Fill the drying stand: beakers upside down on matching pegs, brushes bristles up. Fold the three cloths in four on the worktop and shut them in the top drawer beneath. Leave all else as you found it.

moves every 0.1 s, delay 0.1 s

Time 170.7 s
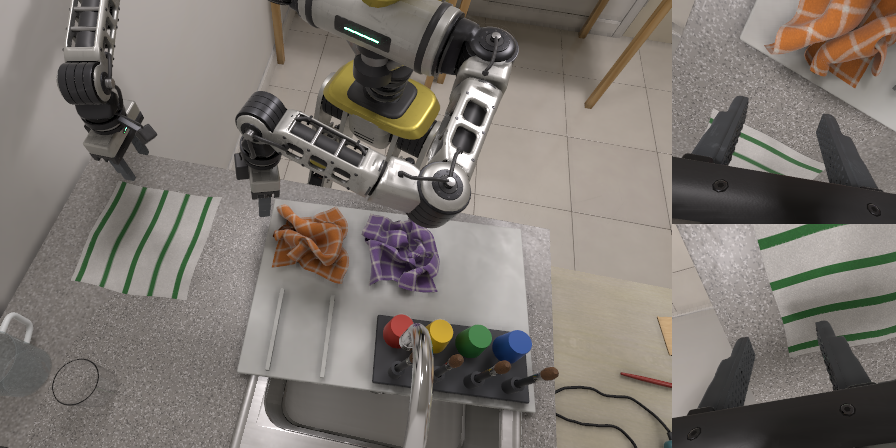C562 R402684382500600500477500403051e408617452 L466681362490599496513498401057e538641341

R470521507 L470515518500515496497
R476520507 L470515518500515496500
R482520505500499500500 L471514518501514496497
R488520503 L473514517501512497500
R493520501 L476515515500510497500
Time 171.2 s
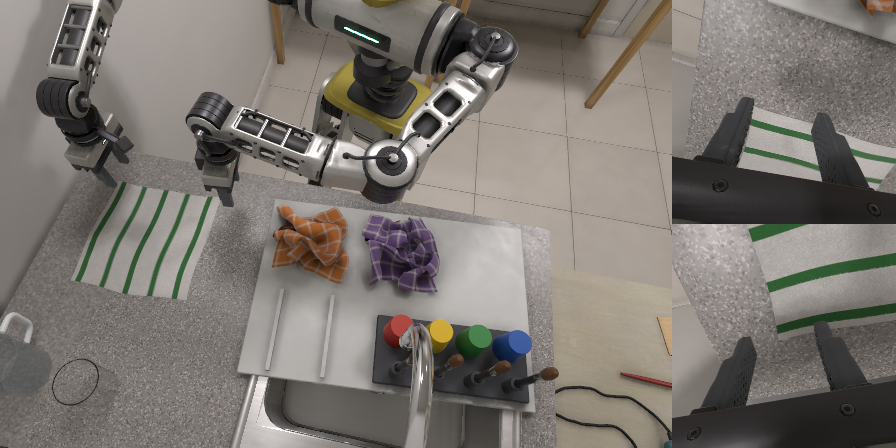C562 R390696384501600500479501402051e406624452 L450689371498600500486499401051e520643353

R495520501 L481516510500508498500
R495519501 L486517507500505499500
R496517501 L489517504
R497515501 L492518503
R498511500 L493518502
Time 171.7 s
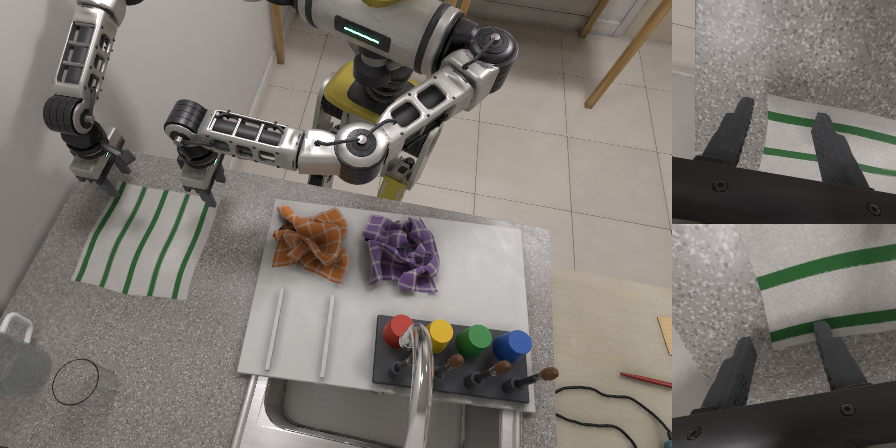C562 R388705384500600500478500402051e406628450 L442699374500600500478500402051e513646362

R499507500 L493517501
L494516501
L495513502
L496509501
L498506501
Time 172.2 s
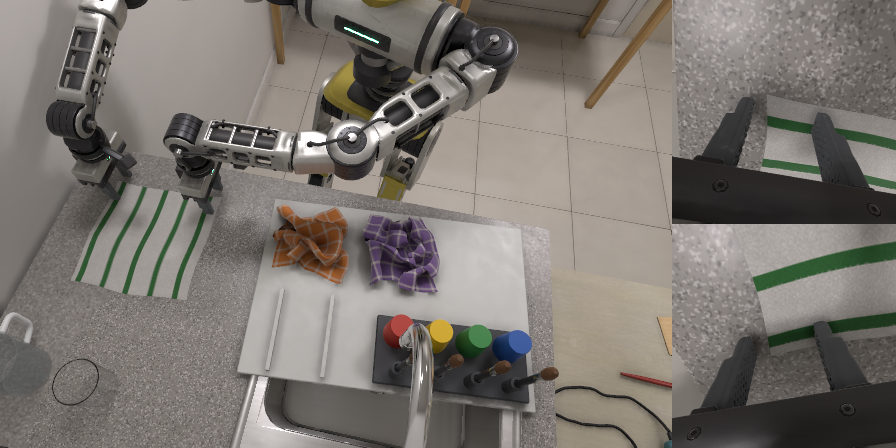C562 R387707384500600500478500402051e406629450 L439706375500600500478500402051e510650367

L499503500
hold
hold
R500501500 L500500500
L500501500
R500503500e500497499 L500503500e500498499
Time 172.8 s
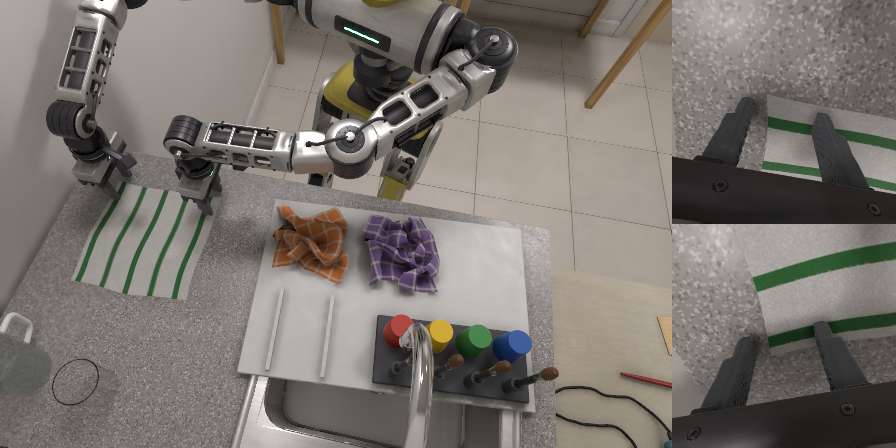C562 R387707384500600500478500402051e406629450 L439707375500600500478500402051e510650367

R500504500 L500504500
R500503500 L500503499
R500504500 L500503500
L500504500
R500505500500500500500
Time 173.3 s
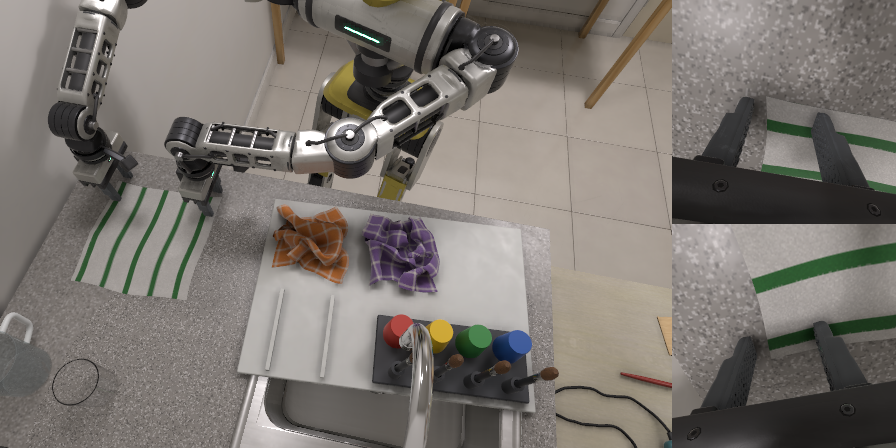C562 R387708384500600500478500402050e406629449 L439708375500600499478499402051e510650367

L500504500
hold
hold
R500504501501500499494 L500503500501500500494
R500503501501500499489 L500503500501500500488
hold
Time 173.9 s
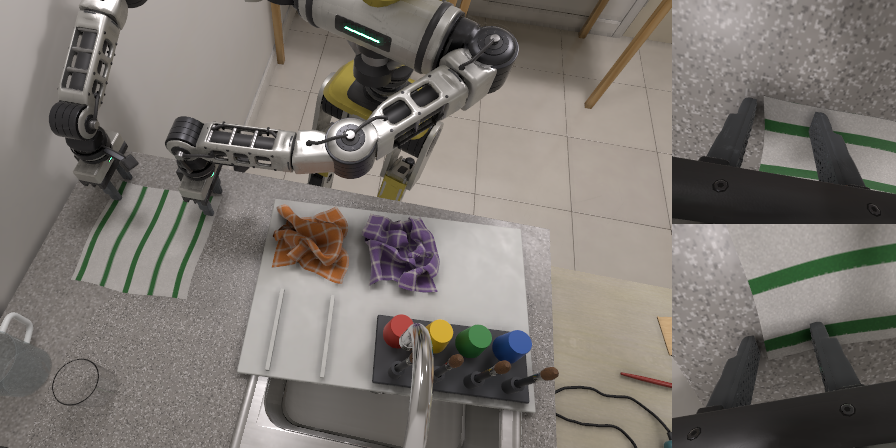C562 R387708384500600499478499402039e406629450 L439708375499600499478499402039e510650367

hold
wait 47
R500503502501500500494 L500502501501500499494
hold
hold
hold
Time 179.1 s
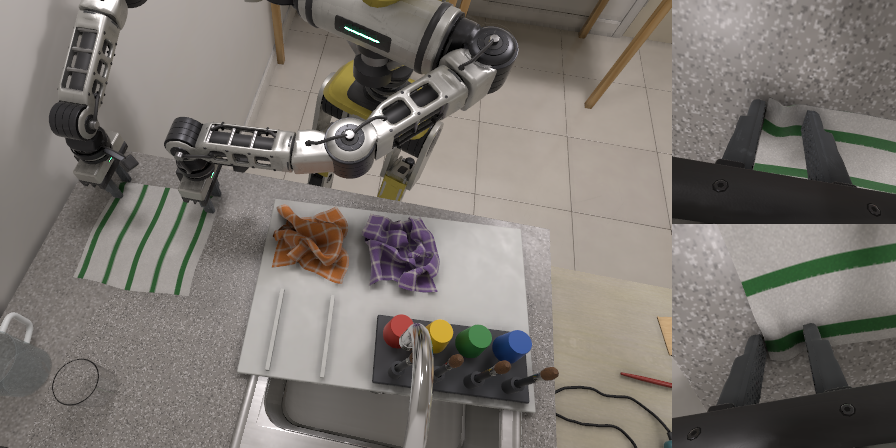C562 R387708384500600499478499402034e406629450 L439708375500600499478499402033e510650367

R499503501501500499494 L500503500501500500495
hold
R500503501501500500500
hold
hold
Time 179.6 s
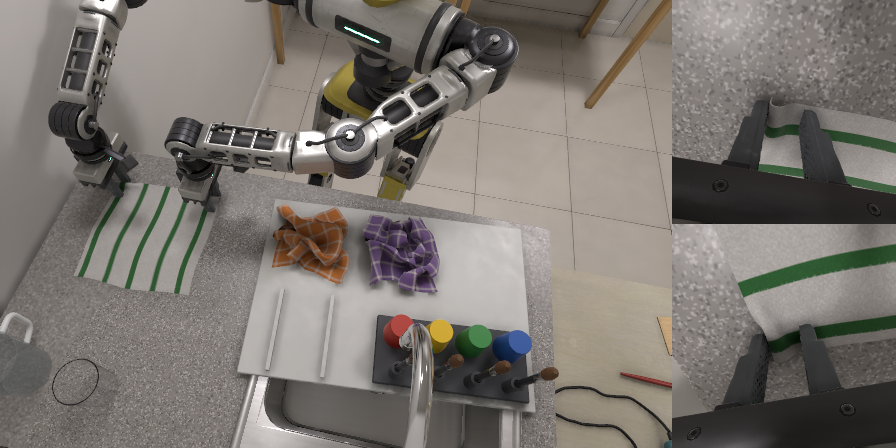C562 R387708384500600499478499402028e406629450 L439708375500600500478500402028e510650367

R500503501501500500494 L500503501500500500494
hold
hold
hold
R500503501501500499495 L500503500501500499494
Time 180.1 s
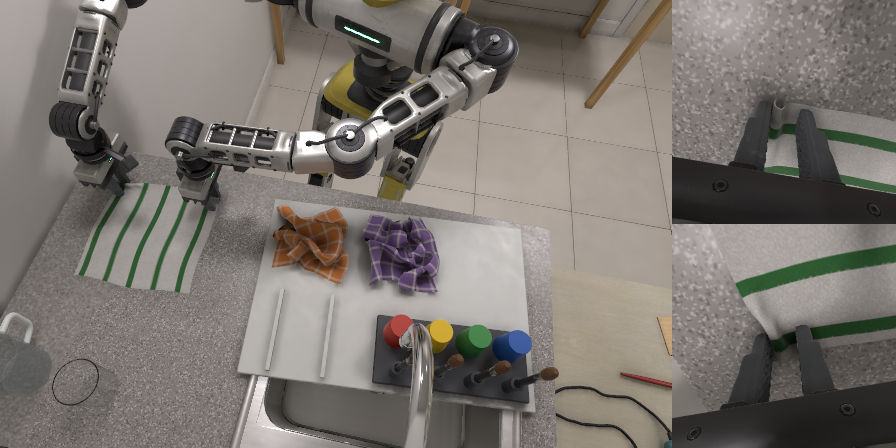C562 R387708384499600499478499402022e406629450 L439708375500600499478499402022e510650367

hold
hold
hold
R500503501500500500494 L500503500501500500495
hold
hold
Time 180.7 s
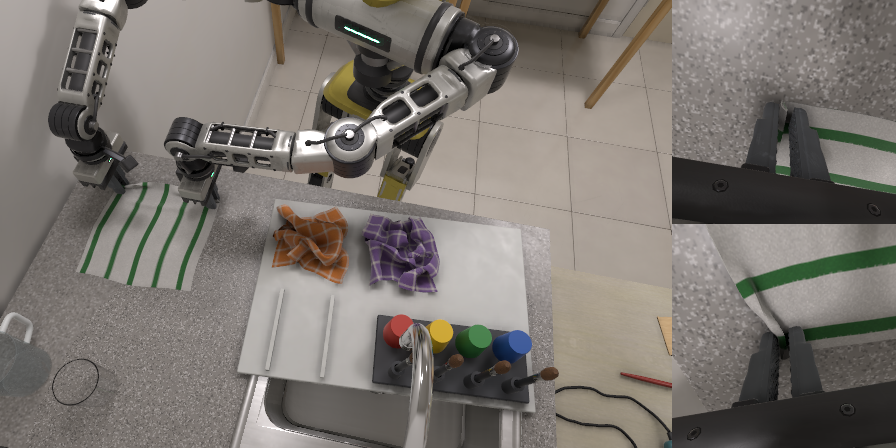C562 R387708384500600499478499402011e406629450 L439708375500600500478500402011e510650367

hold
R499503502501500499497 L500503501500500500496
R499503502501500499504
R500503501501500500500
R500503501501500500490
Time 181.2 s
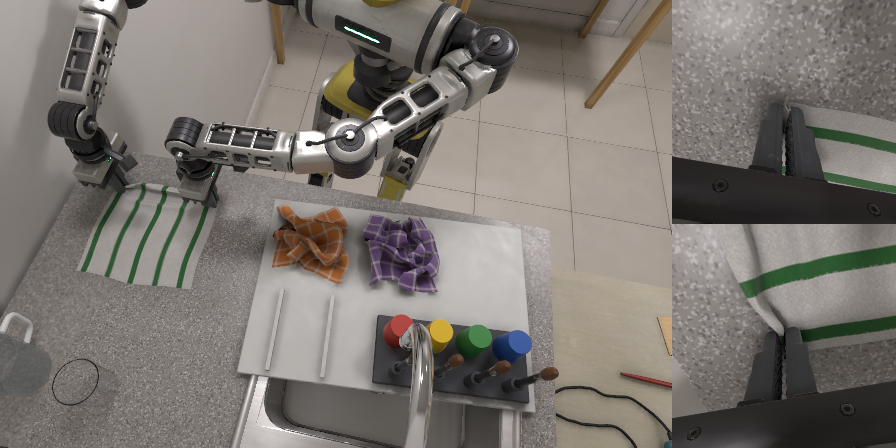C562 R387708384500600500478500402006e406629450 L439708375500600499478499402005e510650367

L500503500501500500495
hold
hold
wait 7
R500502501 L501501500
R500499501 L501499500
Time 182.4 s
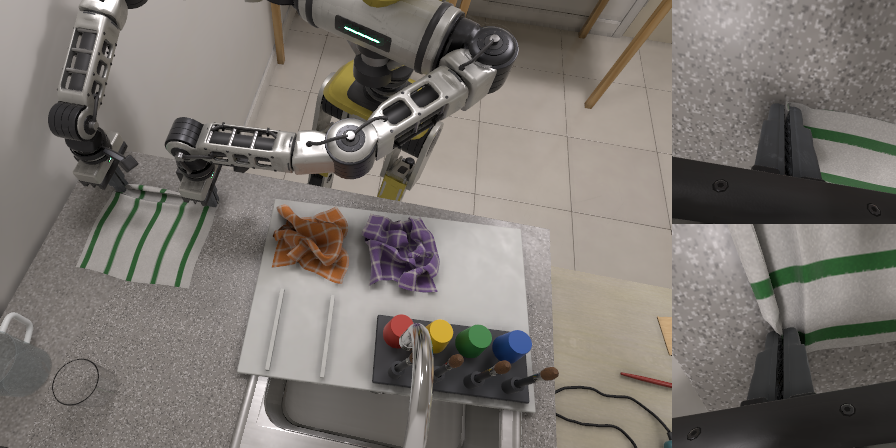C562 R388708384500600500479500402003e406629449 L439708375499600500478500402002e511650367

R501495502 L501495499
R502491502 L502490499
R503487502 L503487500
R504486502 L503486500
R505485501 L504485499
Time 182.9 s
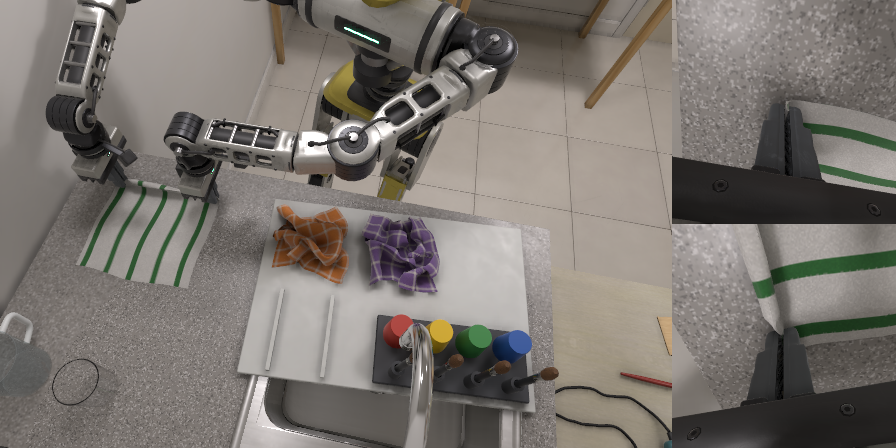C562 R389703385500600500478500402003e406626452 L440703375500600500478500402002e511648365

R506484501 L505484499
R508483500 L508483499
R510483500 L510483499
R511482499 L511482498500500499500
R511482499 L512482499
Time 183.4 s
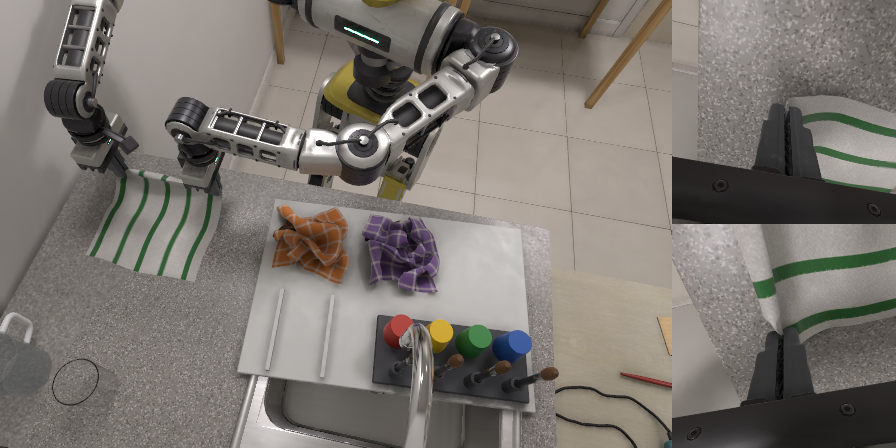C562 R393694386500600500478500402003e406622455 L444694374500600500478500402002e515644360

R512482499 L512482499
R512482499 L512482499e508489489
R512482499 L512482499
R512483499 L512483499
R513483499e503488502 L513483500
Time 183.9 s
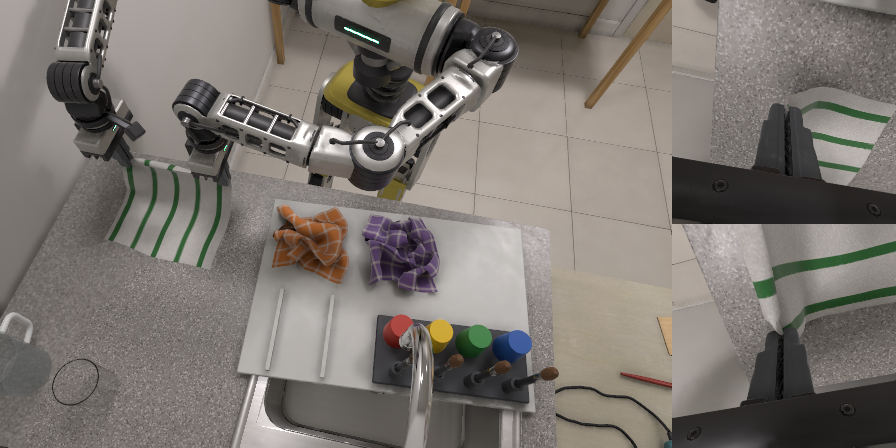C562 R400684385500600500478500402003e407618456 L451684374500600500478500402002e519639354

R513483500e503488502 L513483499
R514483500 L514483500
R514484500 L514484500e510488491
R514485500 L514485500e510484491
R514486501 L514486501e510486492
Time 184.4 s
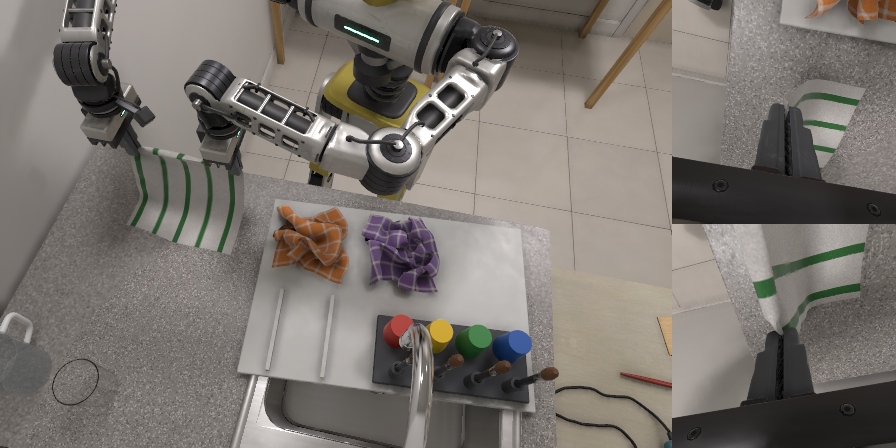C562 R407675386500600500479500402003e408613457 L458675374500600500478500402002e525633349

R512490502 L512490503
R510495504 L510495505
R507502508 L508502508
R505508511 L506509510
R504513512 L504513511
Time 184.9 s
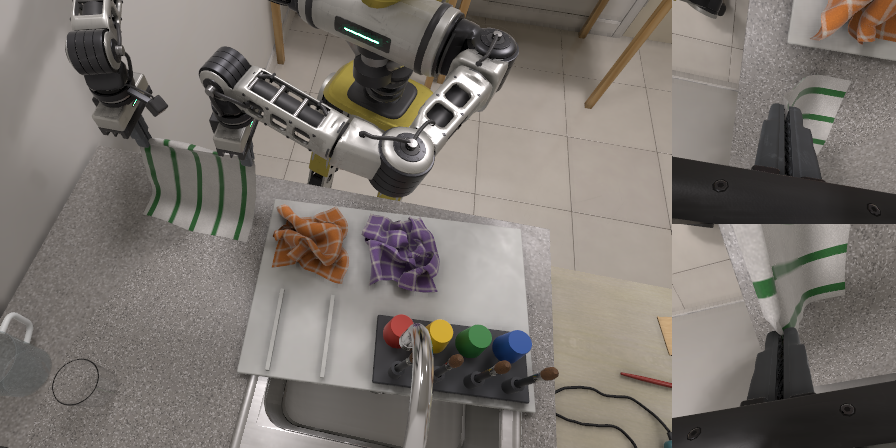C562 R412673389500600500479500402003e408613461 L463674378500600500478500402002e527633348

R504515512 L503514512
R504515513 L503515513
R503514513 L504514513
R503514513 L504514513
R503515513 L504515513
